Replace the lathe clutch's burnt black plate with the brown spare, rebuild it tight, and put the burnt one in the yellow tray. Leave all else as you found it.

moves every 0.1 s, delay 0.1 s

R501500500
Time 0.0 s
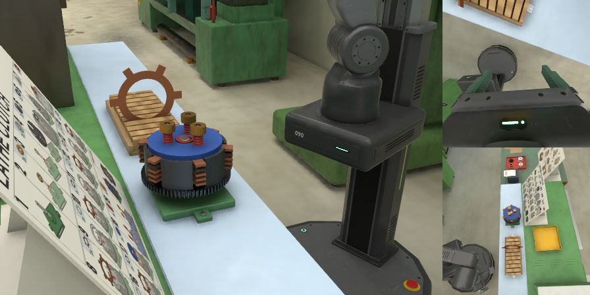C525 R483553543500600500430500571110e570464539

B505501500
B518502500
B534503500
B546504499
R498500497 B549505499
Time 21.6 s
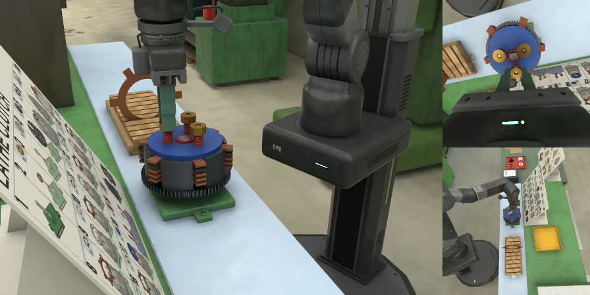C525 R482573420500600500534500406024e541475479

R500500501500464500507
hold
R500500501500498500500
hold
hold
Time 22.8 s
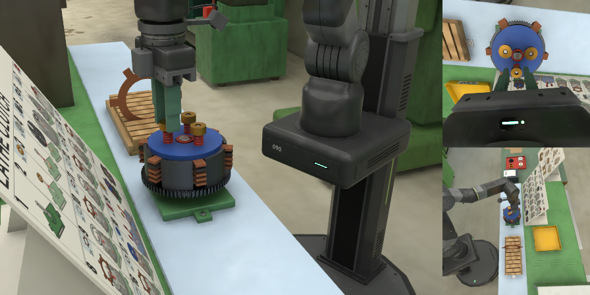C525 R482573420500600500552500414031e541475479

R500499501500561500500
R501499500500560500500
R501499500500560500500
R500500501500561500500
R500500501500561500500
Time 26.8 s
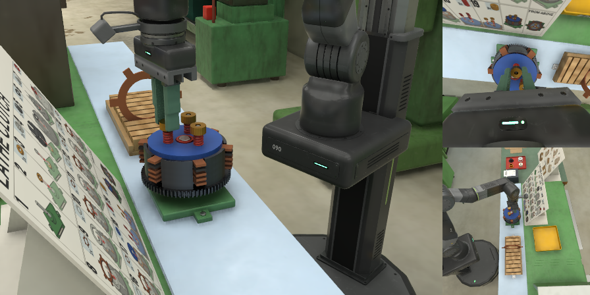C525 R482573420500600500446500584024e541475479

R501499501500440500500
R501499501500440500500
R500499501500439500500
R500499501500439500500
R500499501500440500500
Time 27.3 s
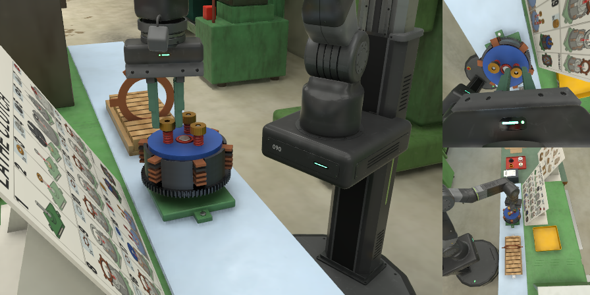C525 R482573420500600500403500476024e541475479

R501499501500440500500
R501499501500439500500
R500499501500439500500
R500499501500440500500
R500499501500440500500
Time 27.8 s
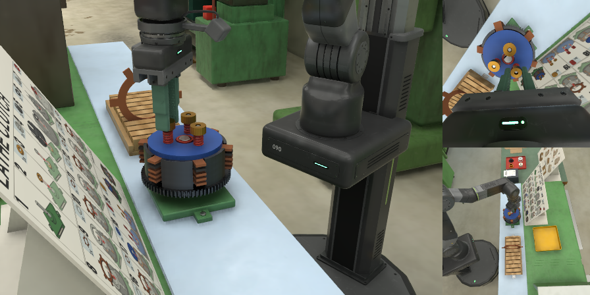C525 R482573420500600500469500405024e541475479

R500499501500440500500
R500499501500444500510
R500499501500464500507
R500499501500486500500
hold
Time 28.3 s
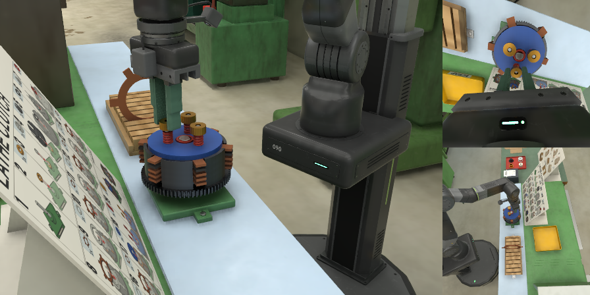C525 R482573420500600500569500428024e541475479

hold
hold
hold
hold
R501500501
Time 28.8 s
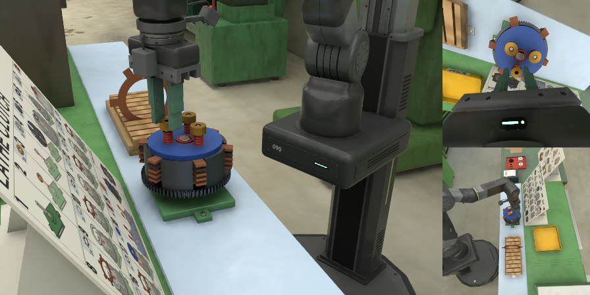C525 R481573420500600500570500429031e541475479

hold
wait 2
R501499501500525500500
R501499501500550500500
R500499501500559501500
R500499501500560501500
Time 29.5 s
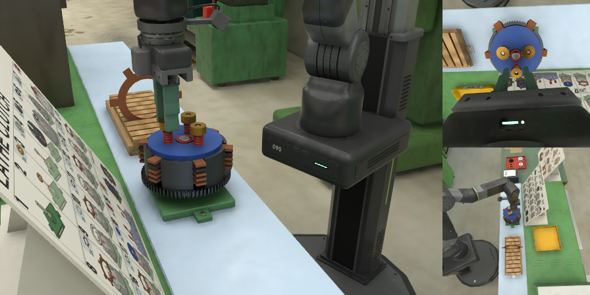C525 R482573420500600500541500409031e541475479

R501499500500561500500
R501499500500561500500
R500500501500560500500
R500500501500560500500
R500499501500561500500
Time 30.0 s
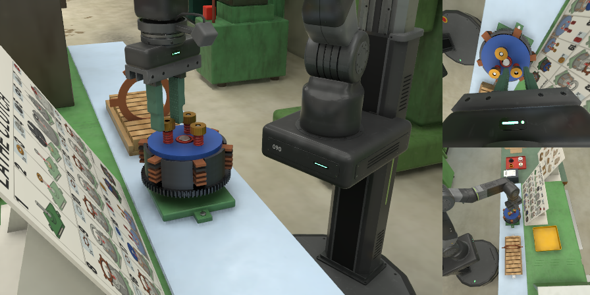C525 R482573420500600500428500430031e541475479

R501499501500561500500
R501499501500560500500
R501499501500560500500
R500499501500560500500
R500500501500561500500
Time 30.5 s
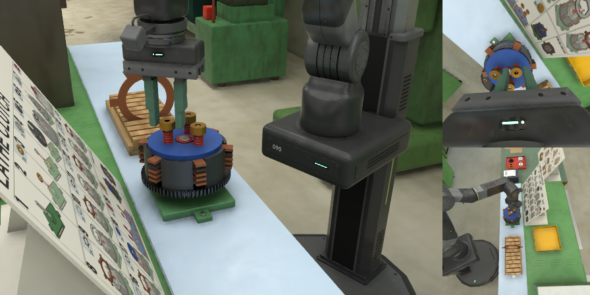C525 R482572420500600500406500535031e541475479

R500500501500561500500
R501499501500560500500
R501499501500560500500
R501499501500561501500
R500499500500561501500
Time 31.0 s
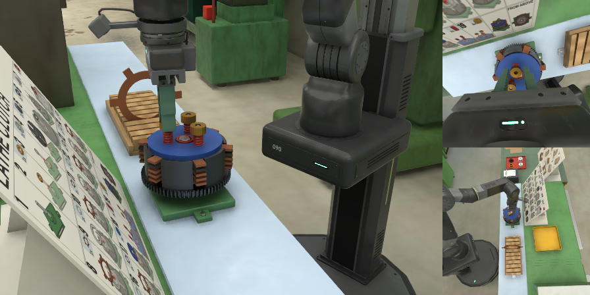C525 R482572420500600500479500598031e541475479

R500499500499560500500
R500500501499560500500
R501499502500560500500
R501499501500561500500
R500499500500561500500
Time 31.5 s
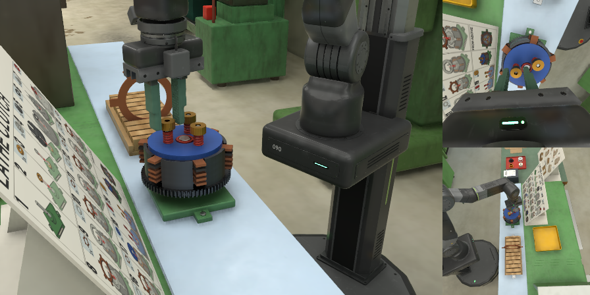C525 R482572420500600500585500552031e541475479

R500500501500560500500
R501500501500556500486
R501499501500536501500
hold
R500499501500502500500
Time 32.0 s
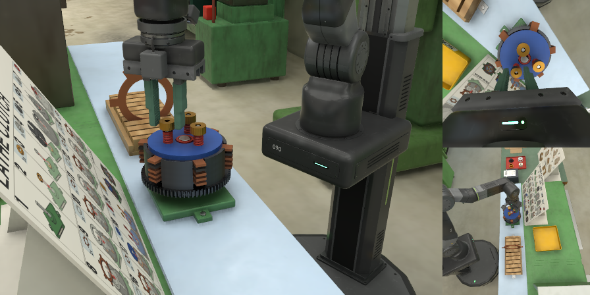C525 R482573420500600500595500467027e541475479

hold
hold
R500499501500496500492
R500499501500476500500
R501499501500456500500
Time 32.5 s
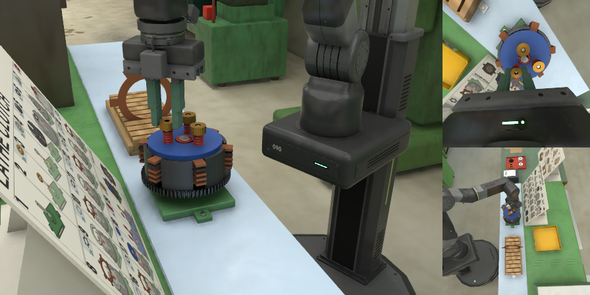C525 R482573420500600500595500469024e541475479

R501499501500446500500
R500499501500444500500
R500499501500443499500
R501499501500443499500
R501499501500443500500
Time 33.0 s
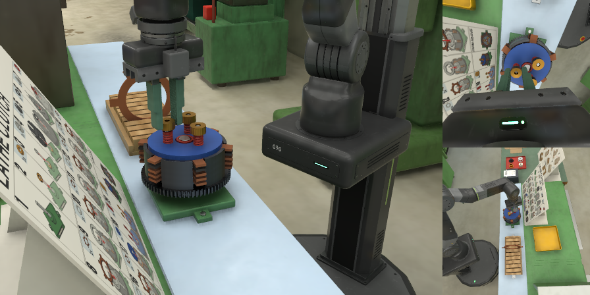C525 R482572420500600500574500567024e541475479

R501499501500443500500
R501499501500444500500
R501499501500444500500
R501499501500443500500
R501499501500443500500
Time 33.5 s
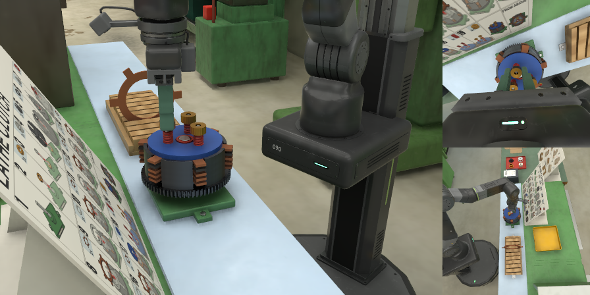C525 R482572420500600500479500598024e541475479

R500499501500444500500
R500499501501444500500
R501499501500443500500
R501499501500443500500
R500499501500443500500
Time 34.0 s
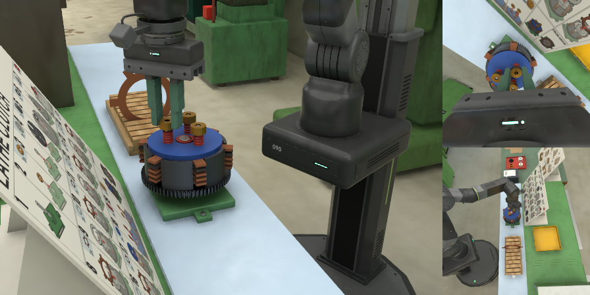C525 R482572420500600500405500531024e541475479

R500499501500443500500
R500499501500444500500
R501499501500444500500
R501499501500443500500
R501499501500447500500
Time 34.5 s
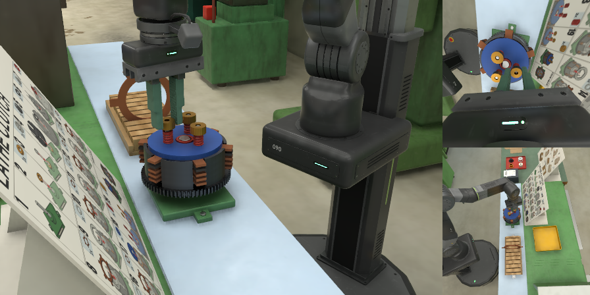C525 R482572420500600500426501433024e541475479

R500500501499467500500
R500500501499488500500
hold
hold
R501490501
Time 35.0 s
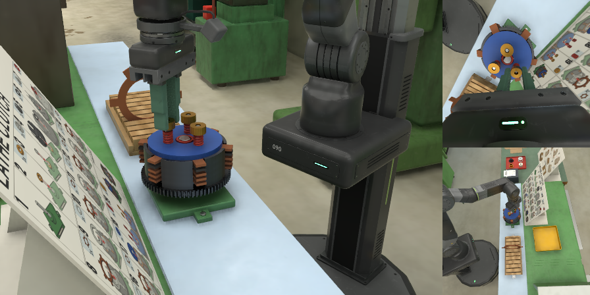C525 R482572420500600500458500409024e541475479

R502483499500502501500
R508485492500510501500
R516493483500519500500
R525498471500530499500
R532502463500539499500
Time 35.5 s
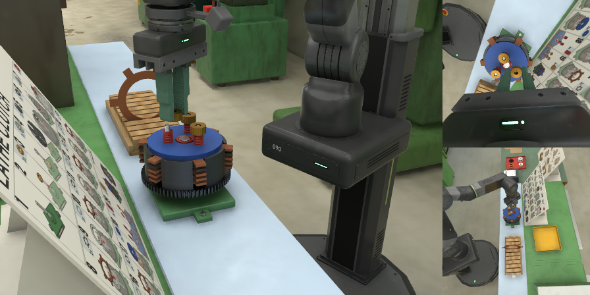C525 R486567415500600500441500419024e543474479

R536508459500544500500
R537517458500545500500
R534530461499541500500
R530542466499537500500
R525546473499532500500
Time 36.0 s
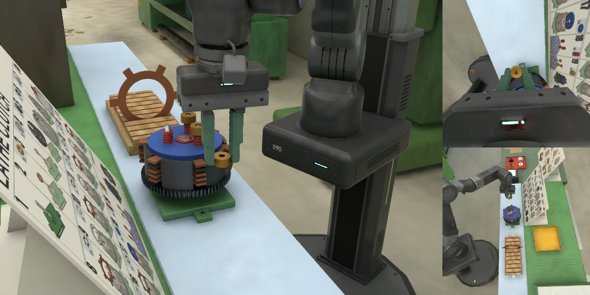C525 R504577393500600500401500484024e548480466

R521546478499526500500
R513542486499516500500
R506537495500508500500
R501527500
R500518501499500500513
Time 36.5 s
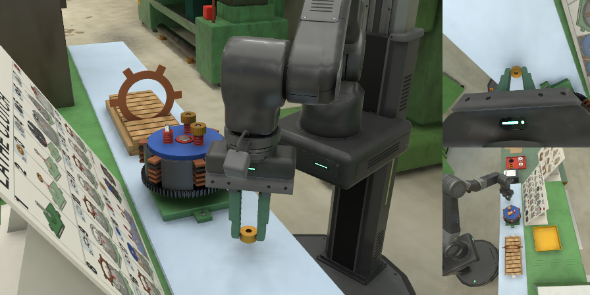C525 R512600384500600501401499517024e549489452

R500508501499500500500
R500502502
hold
hold
hold
R500486501
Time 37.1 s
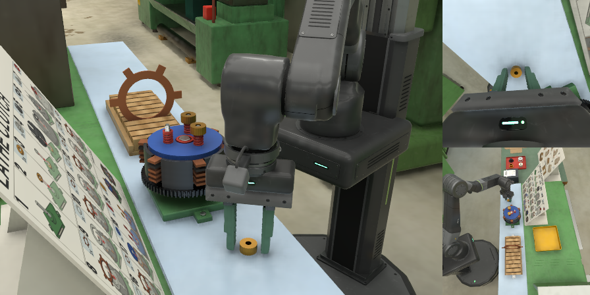C525 R512604384500600500401500517037e549491450

R500472502500501500500
R498464506500507500500
R495464510500516500500
R490461518500530500500
R486459526500542500500
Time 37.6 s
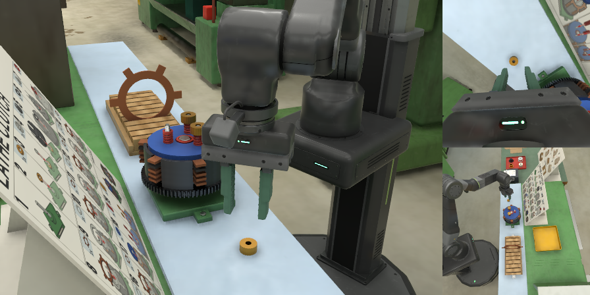C525 R510589387500600500406500534037e550486457

R484459531500549500500
R484462532500553500500
R484471532500554500500
R483480532500554500500
R483488532500554500500
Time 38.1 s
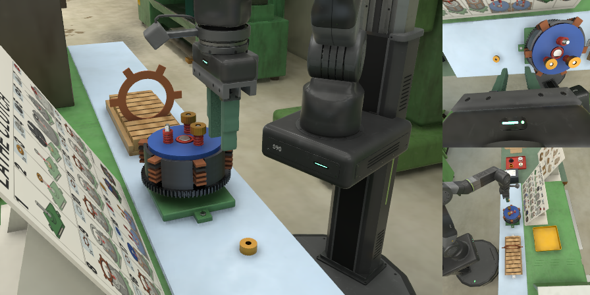C525 R502570403500600500472500596037e550476473

R484493532500552500500
R487496528500546500500
R489498522500538500500
R492504515500526500500
R496509509500515500500
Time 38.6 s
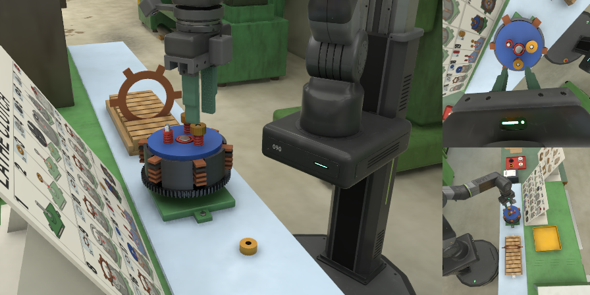C525 R494568417500600500552500585037e548472482

R499514505500507500500
R500515502500502500474
R500509501
R500503501
hold
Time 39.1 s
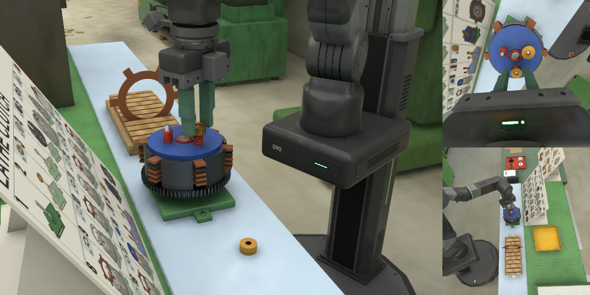C525 R493574418500600500560500580033e547473481

hold
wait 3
R501500501500476500500
R501500501500453500500
R501500501500444500500
R501500501500444500500
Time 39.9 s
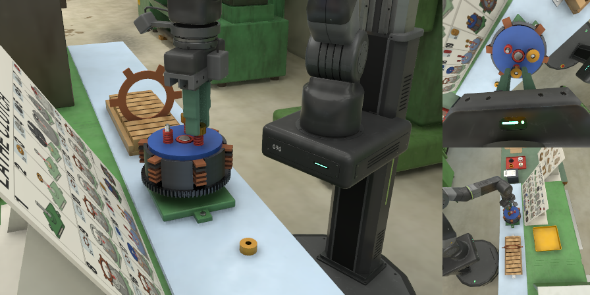C525 R493574418500600500530500595024e547473481

R501500501500443500500
R501500502500443500500
R501500502500444500500
R501500502500444500500
R501500502500443500500
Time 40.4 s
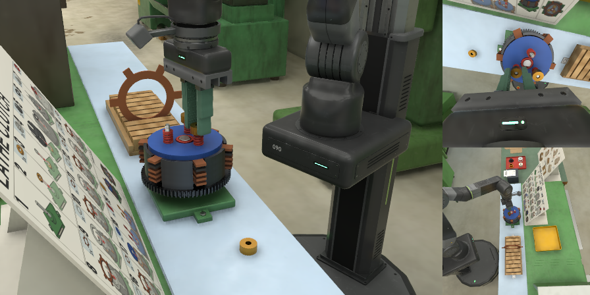C525 R493574418500600500440500580024e547473481

R500500502500443500500
R500500502500444500500
R500500502500444500500
R500500502500443500500
R500500502500443500500
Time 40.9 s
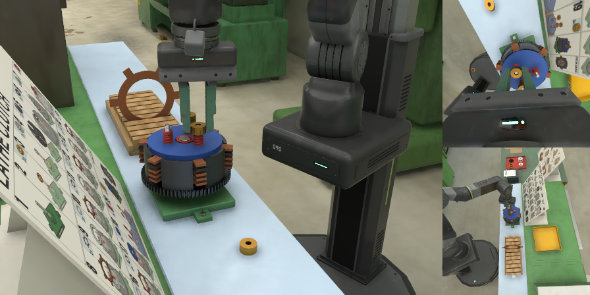C525 R494574418500600500402500479024e547473481

R500500502500443500500
R500500502500444500500
R500500502500444500500
R499500502500443500500
R499500502500443500500
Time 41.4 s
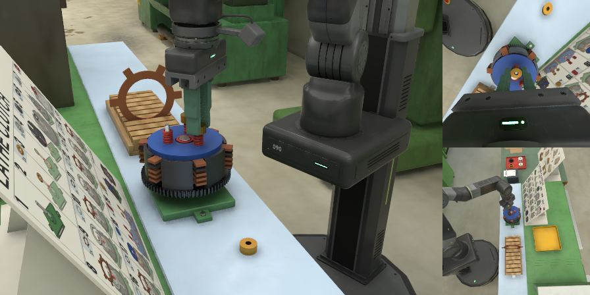C525 R494573418500600500470500405024e547472481

R499500502500444500500
R499500501500444500500
R499500501500448500510
R499500501500467500507
R499500501500487500500
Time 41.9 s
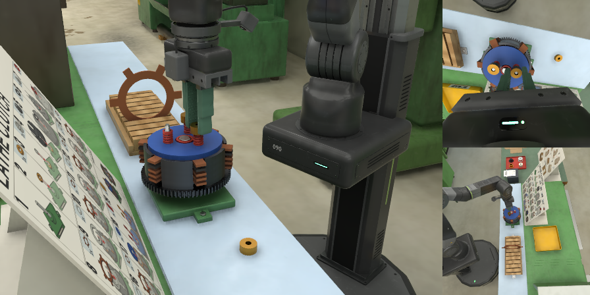C525 R494573418500600500559500419024e547473481

hold
hold
R501499501
hold
hold
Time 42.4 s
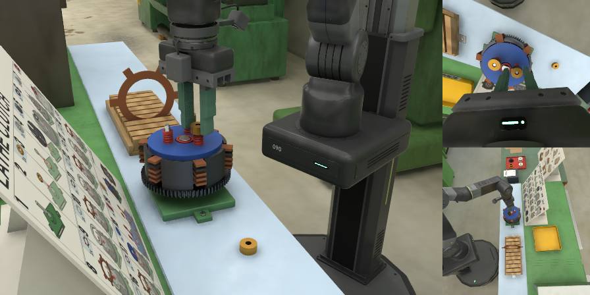C525 R493574418500600500574500433031e547473481

hold
R500499501500525501500
R500499501500550501500
R501499501500560500500
R501499501500560500500
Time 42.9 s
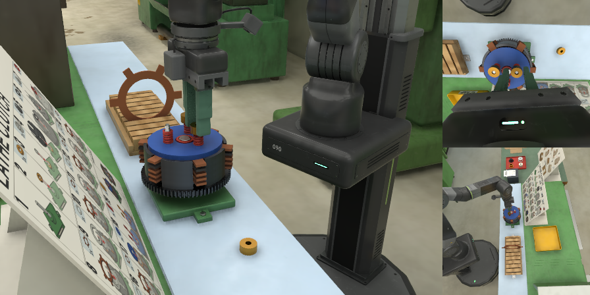C525 R493574418500600500546500411031e547473481

R500499501500560500500
R500500501500560500500
R500500501500561500500
R501499501500561500500
R501499501500560500500
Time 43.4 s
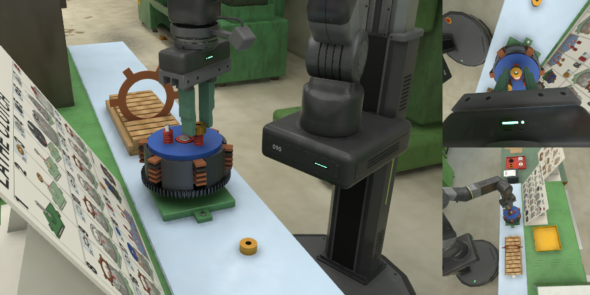C525 R493574418500600500431500427031e547473481

R501499501500560500500
R500499501500561500500
R500499501500561500500
R501500501500560500500
R501500501500560500500
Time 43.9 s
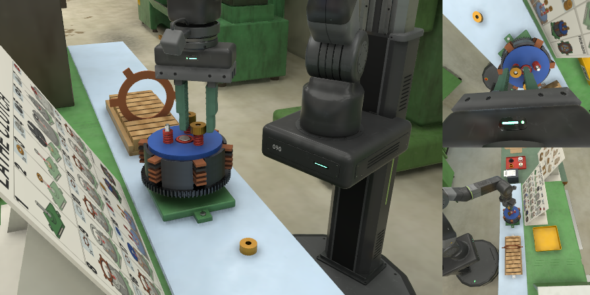C525 R493573418500600500402500519031e547473481

R501499501500561500500
R500499501500561500500
R500499501500560500500
R500499501500560500500
R501499501500560500500
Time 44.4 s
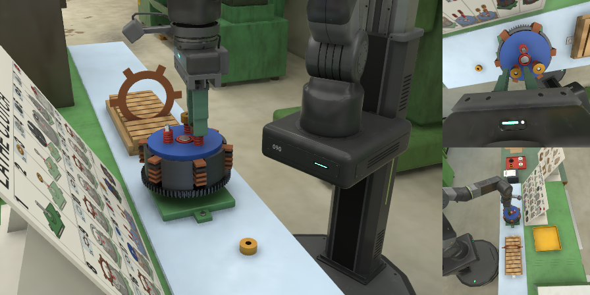C525 R493574418500600500485500599031e547473481

R501499501500561500500
R501500501500561501500
R500500501500560501500
R501499501500560500500
R500499501499561500500
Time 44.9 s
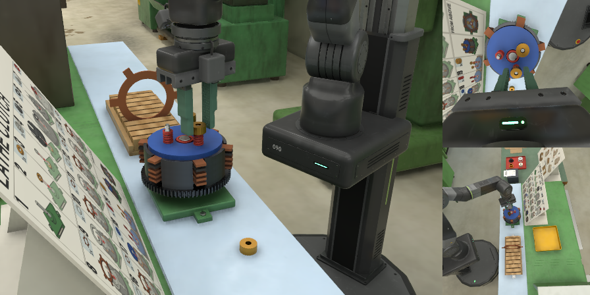C525 R493574418500600500583500556031e547473481

R500499501500561500500
R501499501500556500486
R501499500500535500500
R501499501500513500500
hold
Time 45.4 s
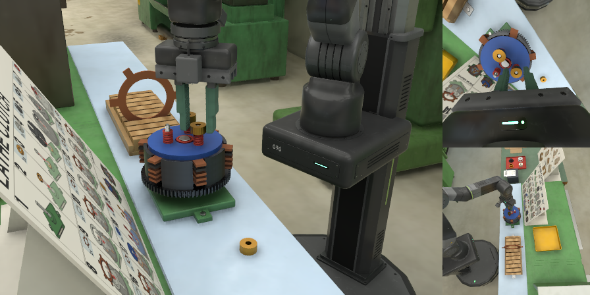C525 R494573418500600500596500472031e547473481

hold
hold
R500500501500496501500
R500500501500475500492
R500499501500453500500
R500499501500442500500
